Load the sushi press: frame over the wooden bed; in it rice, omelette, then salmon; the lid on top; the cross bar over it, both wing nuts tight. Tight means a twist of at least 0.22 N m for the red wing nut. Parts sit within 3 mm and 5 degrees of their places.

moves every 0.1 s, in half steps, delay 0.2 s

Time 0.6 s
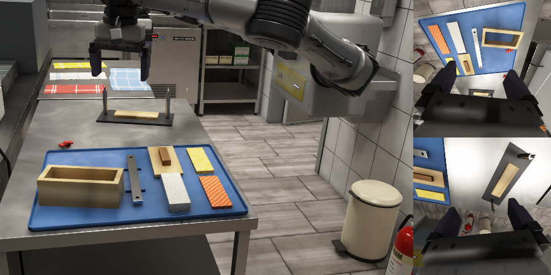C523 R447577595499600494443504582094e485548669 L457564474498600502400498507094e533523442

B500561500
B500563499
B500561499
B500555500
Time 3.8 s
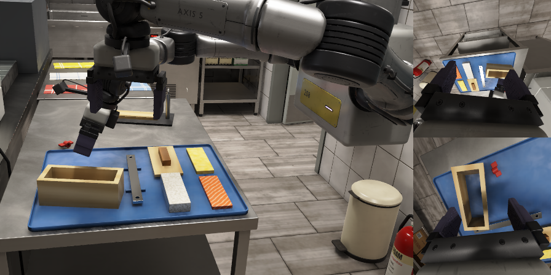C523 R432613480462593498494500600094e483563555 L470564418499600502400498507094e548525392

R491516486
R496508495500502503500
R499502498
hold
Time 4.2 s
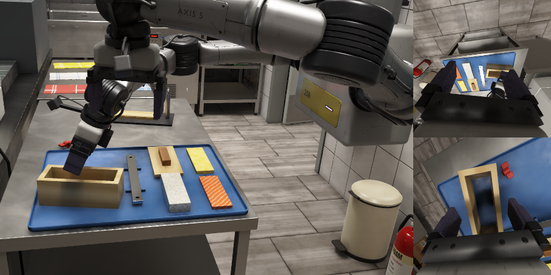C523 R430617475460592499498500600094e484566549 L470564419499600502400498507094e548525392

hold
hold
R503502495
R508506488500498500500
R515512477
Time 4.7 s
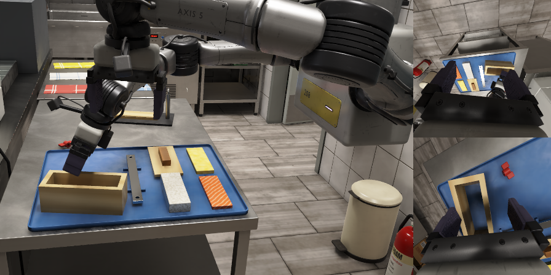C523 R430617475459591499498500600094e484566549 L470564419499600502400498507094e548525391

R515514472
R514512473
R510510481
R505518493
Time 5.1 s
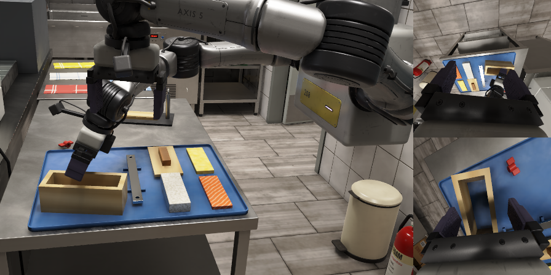C523 R433620470459591499497500600094e486567544 L470564419499600502400498507094e548525391

R503530497
R500542500
R502548499500498500500
R500540500
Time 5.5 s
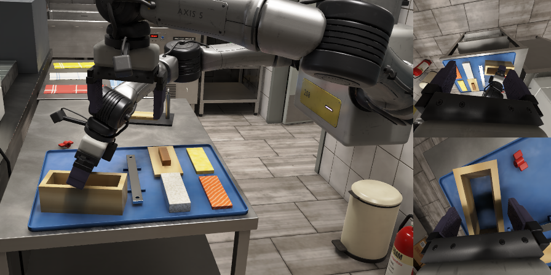C523 R434623469459591499497500600094e486569543 L470564419499600502400498507094e548525392

R500524500
hold
hold
hold
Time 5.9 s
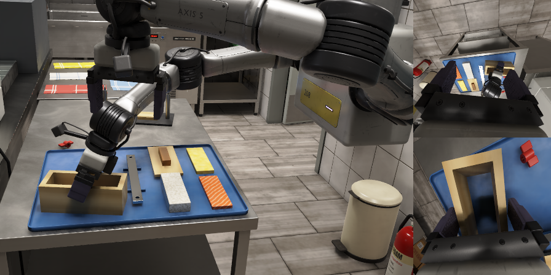C523 R434631469459591498497500600094e487573542 L470564419499600502400498507094e548525391

R500500500500500500460
R500500500500500500460
R500500500500500500460
R500500500500500500460
R500500500500500500460
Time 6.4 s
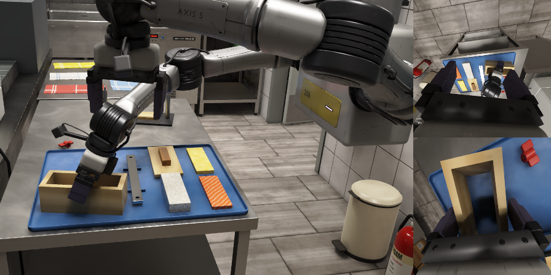C523 R434631469459591498497500600093e487573542 L470564419499600502400498507094e548525391

R500500500500500500490
R500500500500500500490
R500500500500500500490
hold
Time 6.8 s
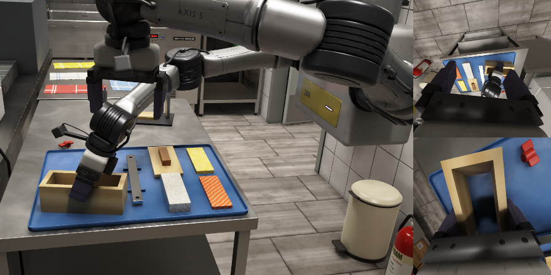C523 R434631469459591498497500600080e487573542 L470564419499600502400498507094e548525391

hold
hold
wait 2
R500490500
R500476503
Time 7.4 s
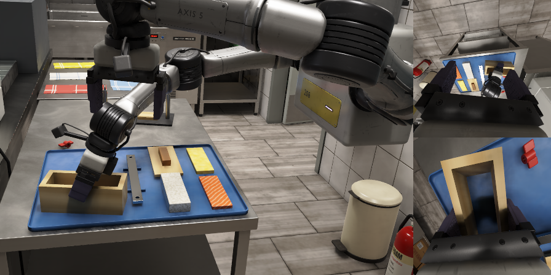C523 R434631469459591498497500600080e487573542 L470564419499600502400498507094e548525391

R499456517
R500444537
R500442565
R502446587
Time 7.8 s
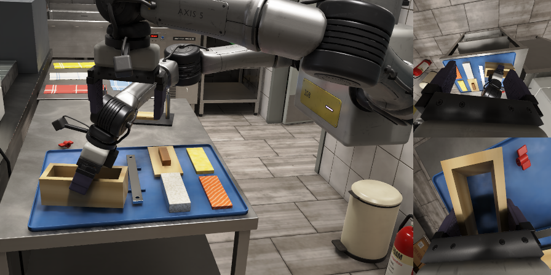C523 R434624472459591498496500600080e485569547 L470564418499600502400498507094e548525391

R503452602502502499500
R503458610
R503462612
R504464614
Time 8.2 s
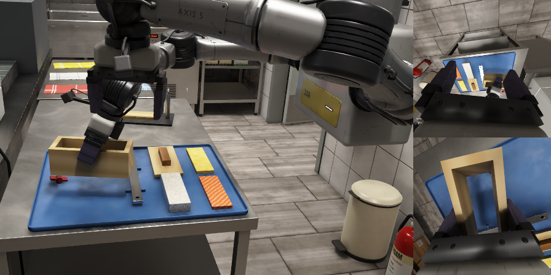C523 R435614491459591499497500600080e481563568 L470564419498600502400498507094e548525391

R503464615
R503466615e516476612
R504468617500502500500e523478611
R503468615e529478606
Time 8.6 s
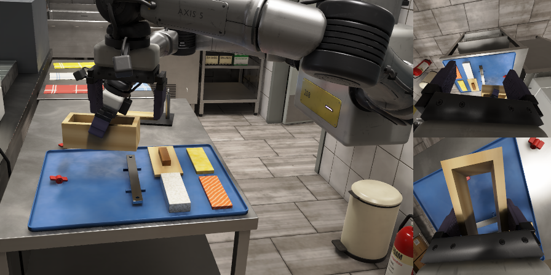C523 R436607515460591499497500600080e483558591 L470564419499600502400498507094e548525391

R503474615
R504474617
R504476617
R503478615
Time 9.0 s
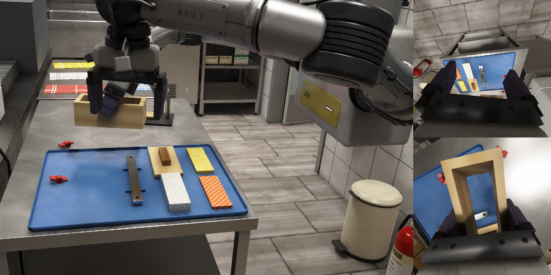C523 R437602535459591499498500600080e487556608 L470564419499600502400498507094e548526391

R504480617e554490586
R504482617 L500500500
R504484617500502500500
R504486617
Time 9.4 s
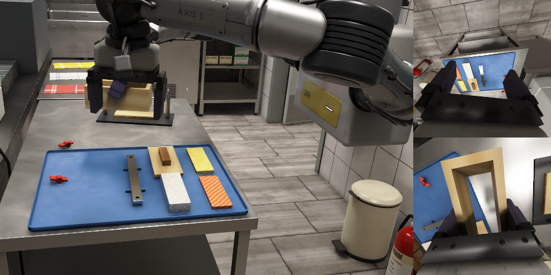C523 R438597562459591499498500600080e501554631 L470564419498600502400498507094e548525392

R504490617
R503492618
R504494620
R504494620
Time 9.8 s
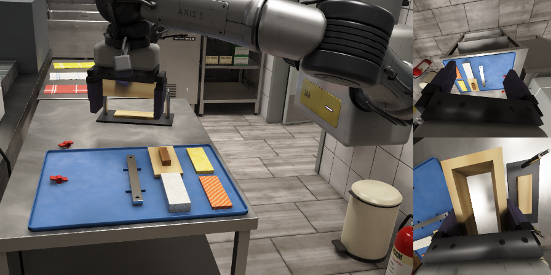C523 R439595586459591499499500600080e514556645 L470564418498600502400498507094e548525392

R504498617500502500500e563502544
R505504611e557500536
R503516594
R502534571
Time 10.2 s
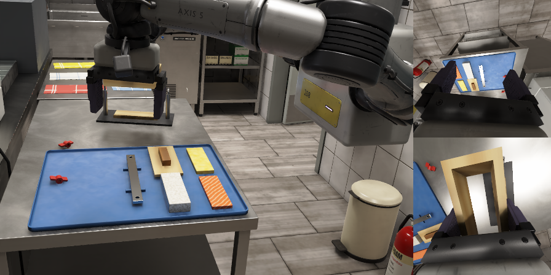C523 R440595610459591499499500600080e527557654 L470564419498600502400498507094e548525391

R501554541
R500568518
R501578504
R501580502
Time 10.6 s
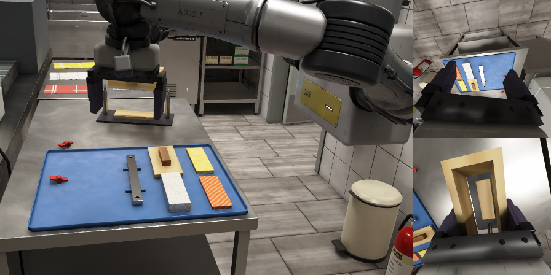C523 R440605620459591500499500600080e532559657 L470564418499600502400498507094e548525391

R500574500
R499564498
R500546500
R500526500
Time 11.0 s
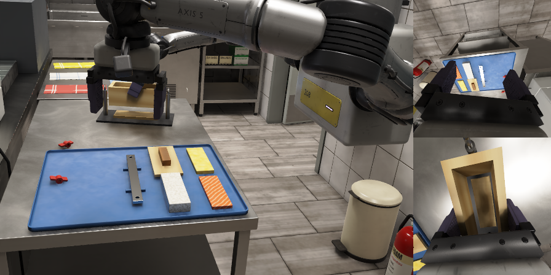C523 R440619620459591500499500600080e531561657 L470564418499600502400498507094e548525391

R500512500
hold
hold
hold
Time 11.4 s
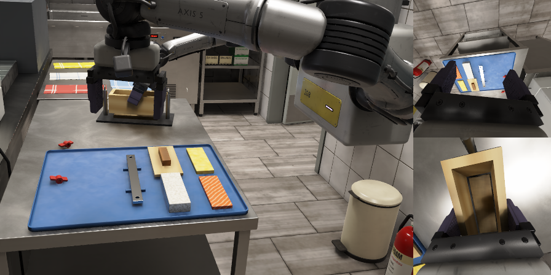C523 R440624620459591500499500600080e530563656 L470564418499600502400498507094e548525391

R500502500
R500504500
R500510500
R500514500
R501518502
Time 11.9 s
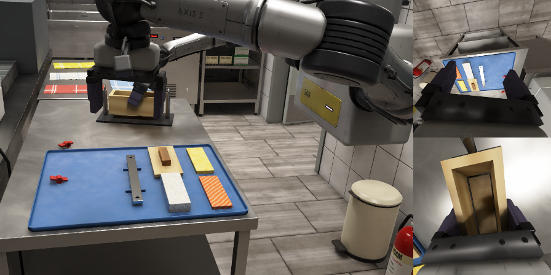C523 R440625620459591500499500600080e530563656 L470564418499600502400498507094e548525391

R500518500
R500514500
R500510500500500500514
R500506500
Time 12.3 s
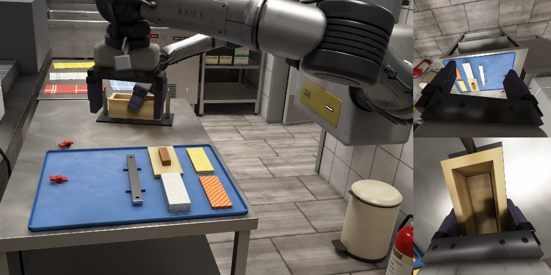C523 R440629620460591500499500600080e529564656 L470564418499600502400498507094e548525391

hold
hold
hold
hold
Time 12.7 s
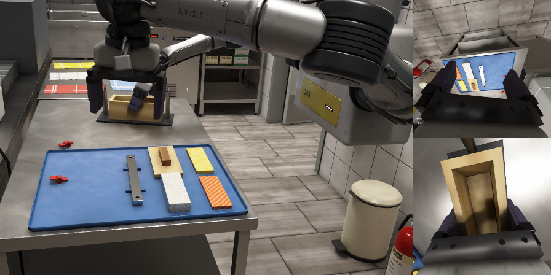C523 R440630620459591500499500600089e529564655 L470564419499600502400498507094e548525391

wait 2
R498488501
R500474500
R500452500
R500434500
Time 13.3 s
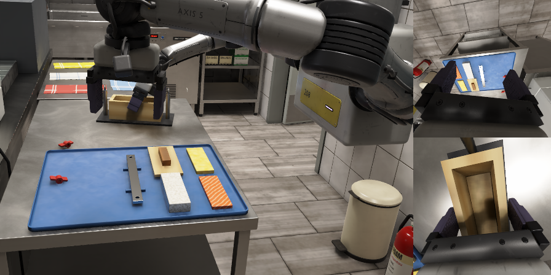C523 R440628620459591500499500600094e529564656 L470564418499600502400498507094e548525391

R500418497500498500500
R504418492500496500500
R511432473500490500500
R516452450500482500500e496484498 Le500500500
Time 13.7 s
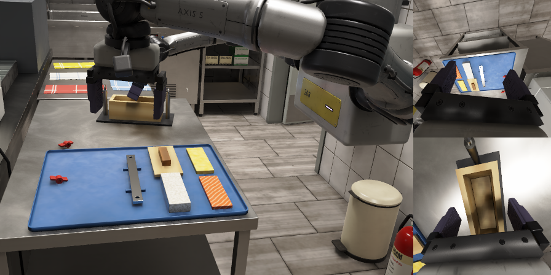C523 R440617620459591500499500600094e531562657 L470564418499600502400498507094e548525391

R524476423500472497500
R531492403500464497500
R536504394500460497500
R538506393500460500467
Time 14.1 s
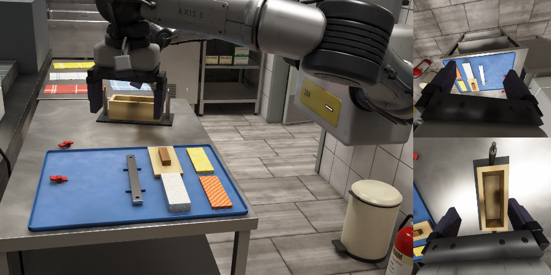C523 R444606608461592494484500599094e530559656 L470564419499600502400498507094e548525391

R536506391500460500500
R536508394499460498500
R536510394500460497500e457498474
R538512393500460497500e452496467
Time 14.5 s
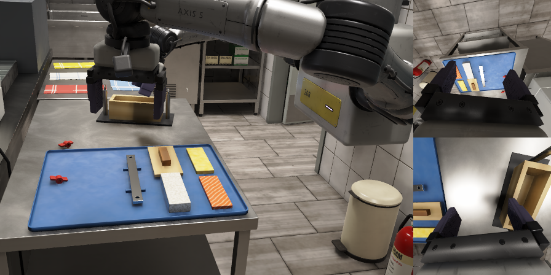C523 R451607586464592483457500590090e523560652 L470564419499600502400498507094e548525391

R538512393500460500500e447498461
R538514393500460500500e446504457
R537514395502460499500e443504451
R538516393500460497500e441504442
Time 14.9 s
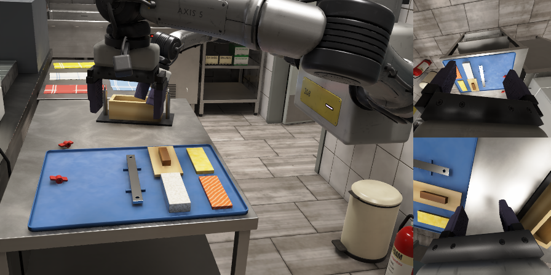C523 R459609564471592475433500574061e513559644 L470564418499600502400498507094e548525391

R536518394500460497500e442506437
R539518394500460500500e443506433
R539520394500460500500e445510429
R539522394502460499500e445512419
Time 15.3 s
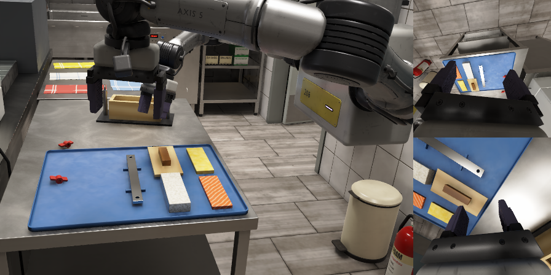C523 R466613542481593468415500553061e501560632 L470564418499600502400498507094e548525391

R537524395502460499500e448512413
R537524395500460500500e452510409
R537526395500460500500
R537528395500460500500
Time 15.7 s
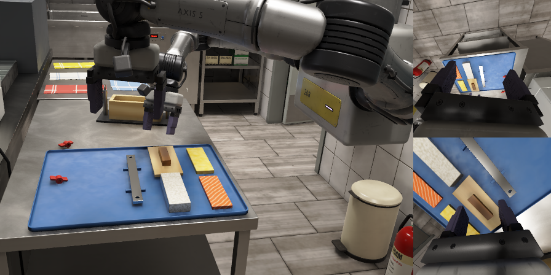C523 R473617523489593466405500530061e493562619 L470564418499600502400498507094e548525391

R539528397502460499500
R539528397502462499500
R535528405501464502500
R531526416501468502500e488516411
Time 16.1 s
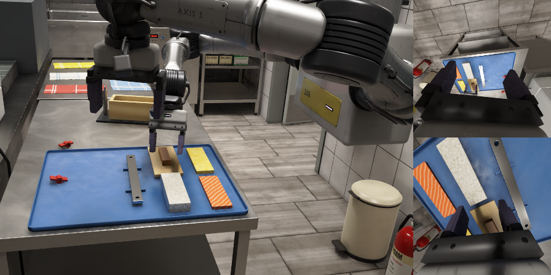C523 R482623499501594465400501498061e483567594 L470564418499600502400498507094e548525391

R522518442500478500500e494510437
R513510466500486500500e498506463
R506506485e499500483
R502502493500498500500e499500493
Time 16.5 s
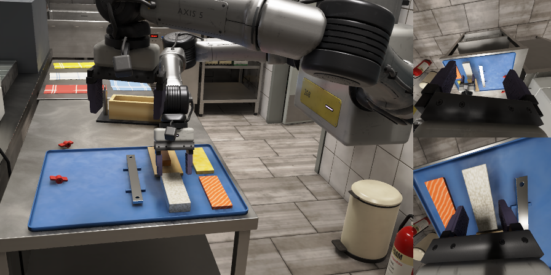C523 R487627485507594466402500480061e482569581 L470564418499600502400498507094e548525391

R500500497
hold
hold
hold
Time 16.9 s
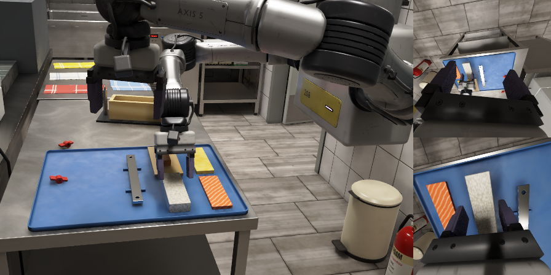C523 R488628483508594467403500477061e481570578 L470564418499600502400498507094e548525392

hold
R500510500500498500500
R501520502
R501532502
R501534502498500501500
R498528501
